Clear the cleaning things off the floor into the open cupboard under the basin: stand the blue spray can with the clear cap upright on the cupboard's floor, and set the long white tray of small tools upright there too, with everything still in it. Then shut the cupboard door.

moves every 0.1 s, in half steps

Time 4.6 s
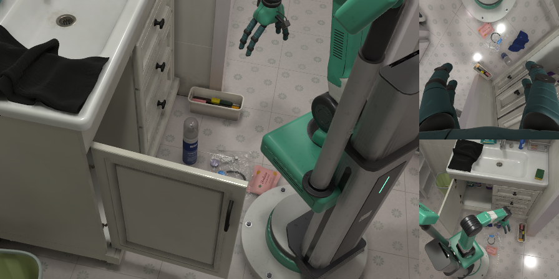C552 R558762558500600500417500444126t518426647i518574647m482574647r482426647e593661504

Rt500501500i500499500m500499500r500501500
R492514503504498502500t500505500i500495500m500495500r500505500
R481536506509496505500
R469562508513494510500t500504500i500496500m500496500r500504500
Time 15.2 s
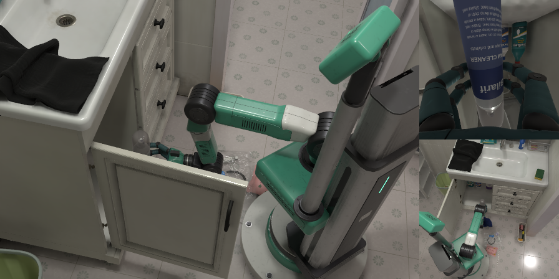C552 R459867512401509509490493401055t518458647i518529646m482532646r482461647e511786509

R411498437500492500500
R409502434502492500500
R409500434500492500500
R412500433500492500500
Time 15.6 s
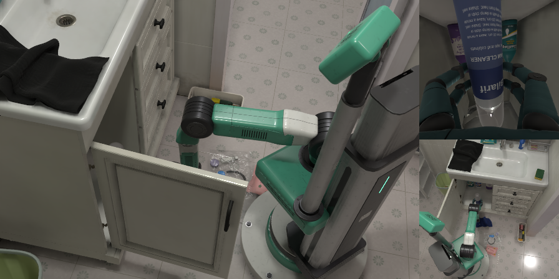C552 R439867498400509503496493400055t518458647i518529646m482532646r482461647e509786495

R414500433500494500500
R417508435500496500500
R425514442500496500500
R444526461502496500500
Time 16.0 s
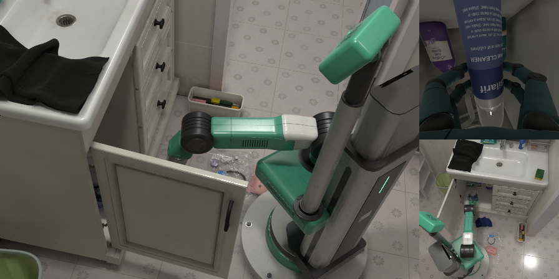C552 R422869483400508499500492400055t518458647i518529646m482532646r482461647e508792484

R468534480
R486536496
R494526499
R500514502
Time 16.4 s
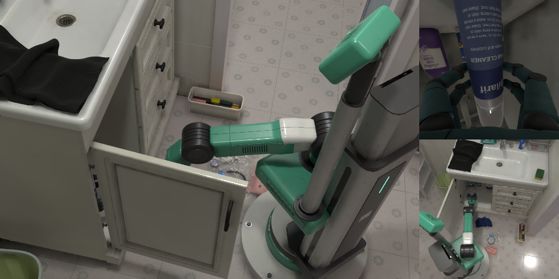C552 R417875481400508499501493400055t518458647i518529645m482532646r482461647e509800482

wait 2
Rt500503500i500491498m500490498r500515498
R506512501t501500500i500499500m500499500r500501500
R508512501t500498500i500502500m500502500r500498500
R510510501t500496500i500504500m500504500r500496500
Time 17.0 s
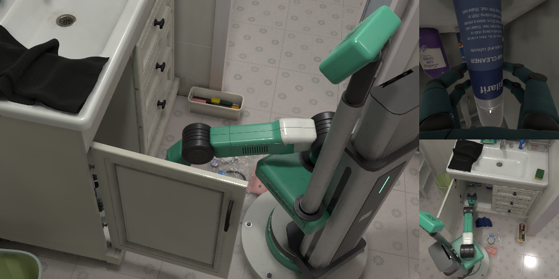C552 R417875481400508499501493400058t519456647i518531646m482533646r482459647e509801482

R520504502t500490500i500517500m500516500r500490500
R534498504500500498500t500479499i500531500m500528500r500478499
R559494509t500473500i500538501m500536501r500470500
R582494520500500496500i500527501m500527500
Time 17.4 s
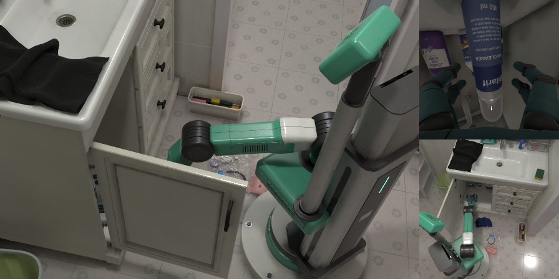C552 R425875482400509499501493400107t518436647i518559647m482559648r482439647e508797483

R594498536501500494500t500491500i500515499r500487499
R597506550501500494500t500498499
R593514560501500492500
R592520568501500490500t500499500i500501500
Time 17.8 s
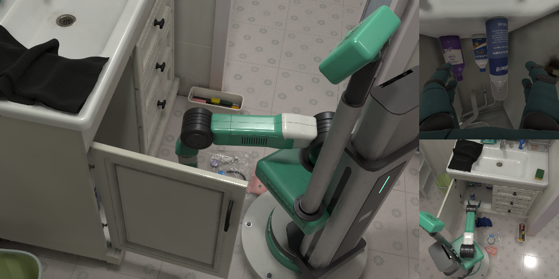C552 R445876491401514499500494400126t519426646i518573646m482574647r482426647e508792492

R586520569501500490500
R586522573501502490500
R581520579501502490500
R577520580501502488500
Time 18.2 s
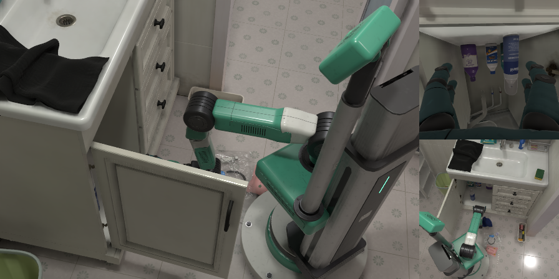C552 R463881507402522500499495400126t519426647i518574647m482574647r482426646e512792510

R572518584501502488500
R570516587501502488500
R565514591501502488500
R565512593500504486500
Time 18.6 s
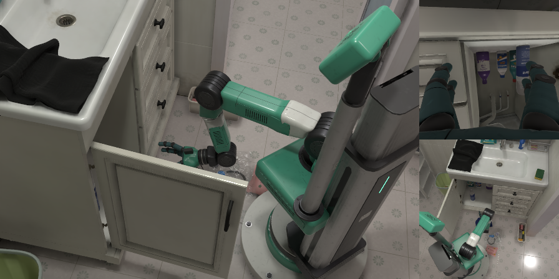C552 R478884525405530502497497400126t519426647i518574647m482574647r482426646e522792534

R563512593500504486500
R563512593500504486500
R563514593500502486500
R563512593500502486500
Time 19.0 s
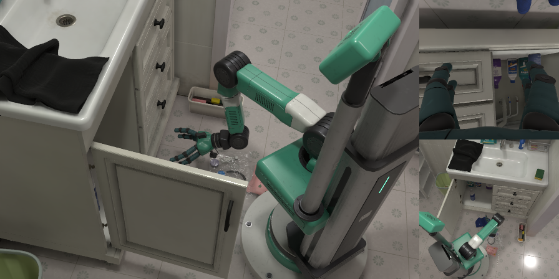C552 R492888545409540504494497400126t519426647i518574647m482574647r482426646e538788555

R561510590502504486500
R563510593502504486500
R565510591500502486500
R565508593500504486500
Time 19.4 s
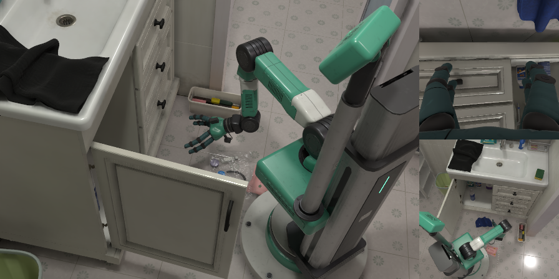C552 R506890565413549506492498400126t519426647i518574647m482574647r482426646e556784568

R565508591500504486500
R566508589498504484500
R567508591500504484500
R567508591500504486500
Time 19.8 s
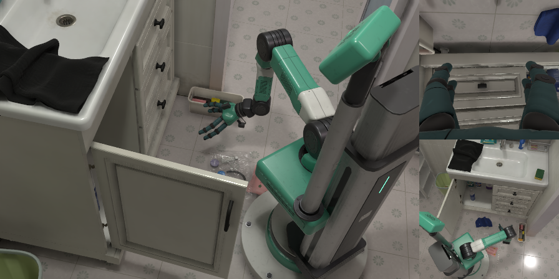C552 R518892582418557508489498401126t519426647i518574647m482574647r482426646e572780576

R569510589500504486500
R568508587500504486500
R568508587498506486500
R570508587498506484500
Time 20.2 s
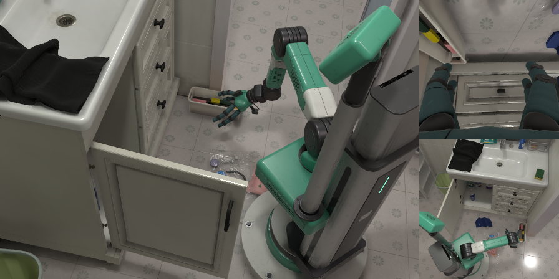C552 R535894604425566510486499401126t519426647i518574647m482574647r482426646e585779580

R572508588500504484500
R570510585500504486500
R566522581498506486500
R558534570498506488500
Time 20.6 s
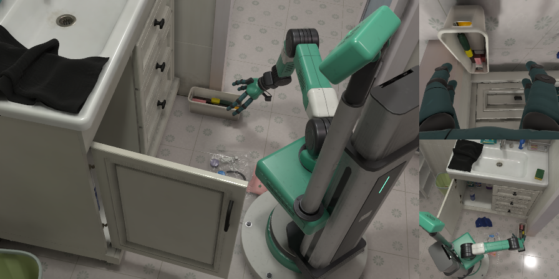C552 R550897622433574512482500402126t519426647i518574647m482574647r482426646e595783582

R539544545499504492500
R520546521
R507530507
R502512502500500498500
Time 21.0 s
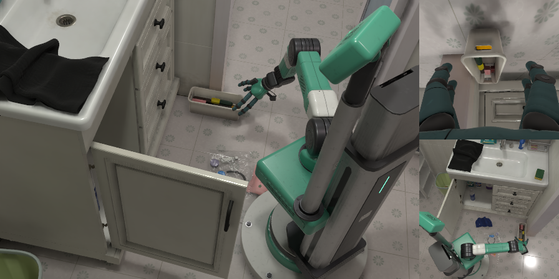C552 R556905628436576512481499402126t519426647i518574647m482574647r482426646e599793582

hold
hold
R481510508t500505500i500495500m500495500r500505500
R464524516
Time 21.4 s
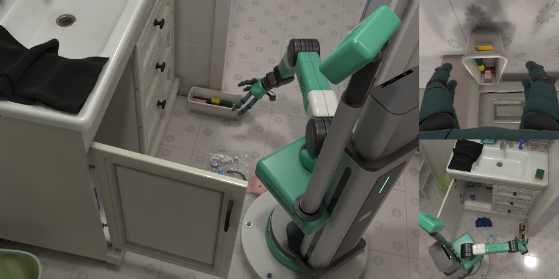C552 R554906629437577512481500402126t519427647i518573647m482573647r482427647e597794582

R456534517500498500500i500495500r500505500
R458538517t500503500i500496500m500496500r500505500
R464546516t500503500i500496500m500496500r500505500
R470550512t500503500i500496500m500496500r500505500
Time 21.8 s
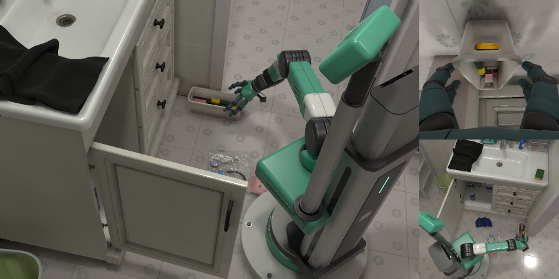C552 R546915633437577511482500402118t519432647i518566647m482566647r482435647e592807579

R483546508t500503500i500496500m500496500r500505500
R492536503t500503500i500496500m500496500r500505500
R498520502t500503500i500496500r500505500
Rt500498499i500501500m500497499r500505500
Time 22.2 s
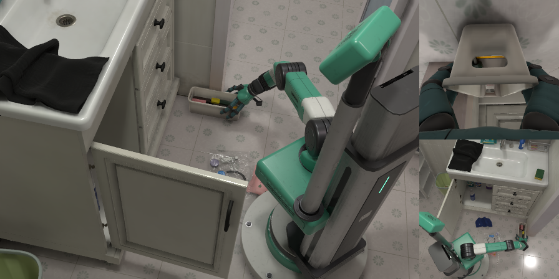C552 R543921634437577511482499402112t519436647i518564646m482561647r482441647e591817577

R500510498502498500500i500500501m500497500r500505500
Rt500497500m500496500r500505500
Rm500495500r500505500
Rr500505500
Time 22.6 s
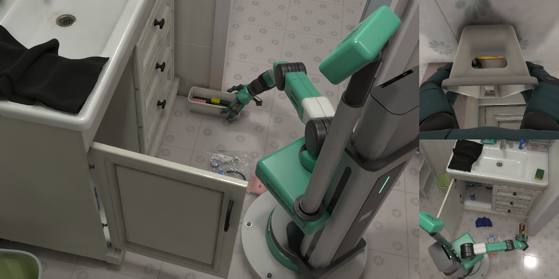C552 R543922634438577511482499402119t519433647i518567646m482557647r482446647e591817577

Ri500497501m500496500r500505500
Rm500495500r500505500
Rr500505500
Rm500495500r500499500
Rt500508500i500492502m500495500r500505500
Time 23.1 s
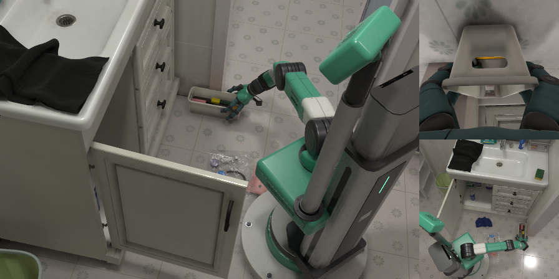C552 R543922634438578511482499402119t519433647i518567646m482552647r482449647e591817577

Rt500511501i500486503m500491500r500510500
Rm500491500r500512500
Rt500504501m500489501r500513500
Ri500491502m500487500r500515499
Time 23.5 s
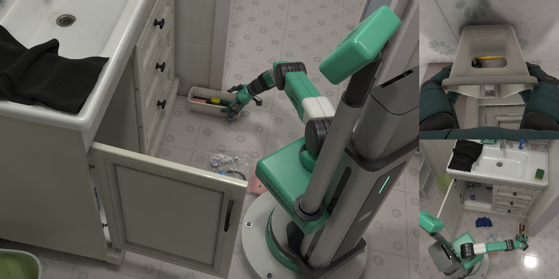C552 R543922634438578511482499402103t518442647i518561646m482551647r482451647e591817577

R500506500t500502500i500490502m500485500r500517499
R500494498t500504500i500489502m500484499r500518499
R499478496t500505501i500489503m500482500r500520499
R499460494t500505501i500491502m500481499r500523499
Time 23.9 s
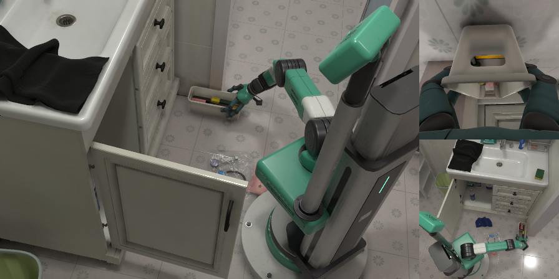C552 R543919633438577511482500402094t518445648i518555648m482549647r482450647e590814578

R501448490t500504501i500492502m500479499r500525498
R504452482t500505500i500492501m500478498r500528497
R503462478t500505500i500490501m500476498r500530496
R502478486t500505500i500489501m500474497r500531496
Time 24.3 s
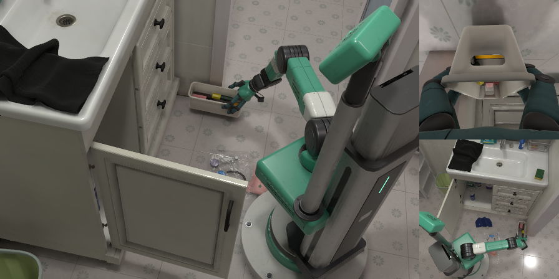C552 R544911629437577511482500402088t518448648i518552648m482549647r482450647e590800580

Rt500504501i500489501m500472497r500534495
Rt500505500i500489501m500470496r500533495
Rt500506501i500489501m500469496r500533496
R499498496500500504500t500507500i500488501m500468495
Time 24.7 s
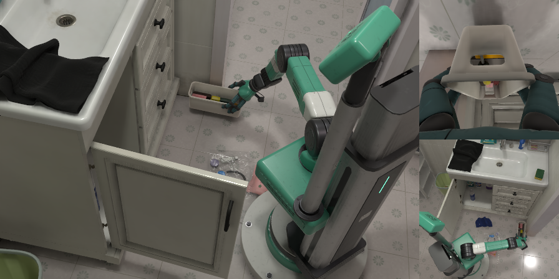C552 R544910629437577511483500402083t518449648i518549648m482548647r482450647e590799580

R495494479500498504500t500508501i500487501m500466495r500534495
R489490458500496502500t500509501i500486501m500465495r500536495
R482484435502492500500t500510500i500485500m500465494
R478480417502492502500i500484501m500467495
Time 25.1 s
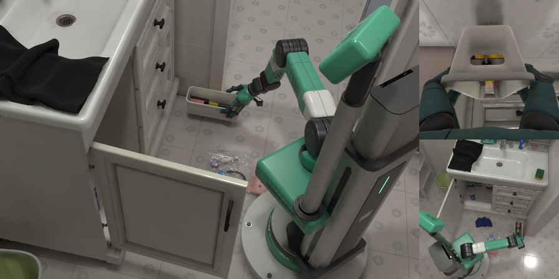C552 R541908618437577509486501401082t519450648i518548648m482548647r482450647e588793580

R476476404500490502500
R475476396498490502500
R473474392500488502500t500510501m500466495
R475474392500490502500
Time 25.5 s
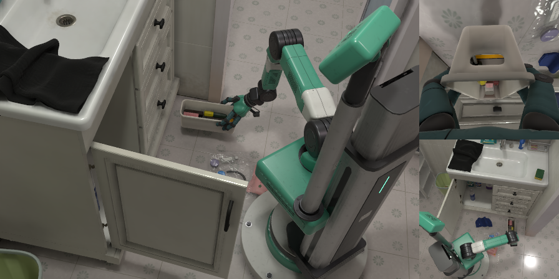C552 R535903596436577505493500400082t518450648i518548648m482548647r482450647e581782579

R473474394500490502500
R471474394500490502500
R471472394500490502500
R473472394500490502500
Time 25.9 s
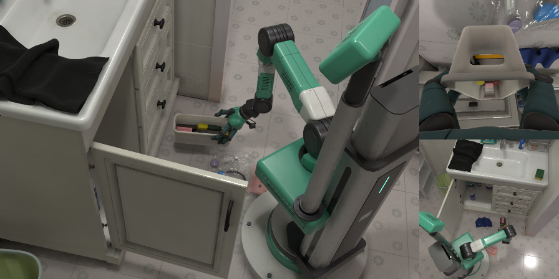C552 R529897573436577501500501400082t519450648i518548648m482548647r482450647e570774575

R471470394500490502500
R469470395500492502500
R468468397498492502500
R466468397498492502500
